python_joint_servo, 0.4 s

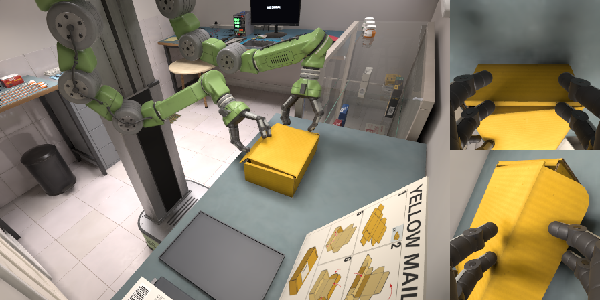R joints -45 -21 44 87 -19 -95 -132, 517 -21 80, 79 -24 -56, -61 -45 -65, 52, tips 19 -36 146, 18 32 146, -18 49 147, -18 -41 147. L joints 3 19 44 45 76 -138 -123, 602 130 81, 1 -39 -92, 100 0 1, 69, tips 18 42 147, 18 -42 147, -18 -42 147, -18 43 147. Torso joints 726. Base. Camera 818 -584 544, -48 63 -61, 83 54 -10
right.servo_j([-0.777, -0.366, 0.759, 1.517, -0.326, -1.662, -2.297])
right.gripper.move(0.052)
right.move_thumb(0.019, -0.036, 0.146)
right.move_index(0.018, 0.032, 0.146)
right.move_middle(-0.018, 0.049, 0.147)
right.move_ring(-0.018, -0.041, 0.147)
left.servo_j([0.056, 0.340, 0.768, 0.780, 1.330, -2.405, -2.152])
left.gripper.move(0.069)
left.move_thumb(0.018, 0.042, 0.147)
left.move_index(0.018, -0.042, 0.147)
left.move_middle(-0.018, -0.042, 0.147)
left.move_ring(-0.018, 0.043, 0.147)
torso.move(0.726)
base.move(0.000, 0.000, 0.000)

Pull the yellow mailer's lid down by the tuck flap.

right.servo_j([-0.763, -0.330, 0.787, 1.508, -0.320, -1.701, -2.302])
right.gripper.move(0.079)
right.move_thumb(0.019, -0.044, 0.147)
right.move_index(0.018, 0.054, 0.146)
right.move_middle(-0.018, 0.042, 0.147)
right.move_ring(-0.018, -0.047, 0.147)
left.servo_j([0.047, 0.334, 0.746, 0.794, 1.295, -2.381, -2.167])
left.move_thumb(0.018, 0.043, 0.147)
left.move_middle(-0.018, -0.042, 0.148)
left.move_ring(-0.018, 0.046, 0.147)
